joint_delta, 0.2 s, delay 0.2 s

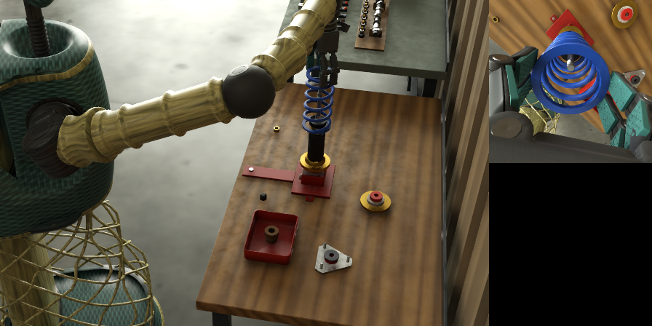R joints 117 23 75 85 -65 -89 50, 795 3 393, 0 0 -100, 15 -99 0, 83. Torso joints 578. Base. Camera 279 -1698 1490, 13 77 -63, 98 -17 0

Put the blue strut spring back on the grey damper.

R463507478534467548518487 T501 B500500500
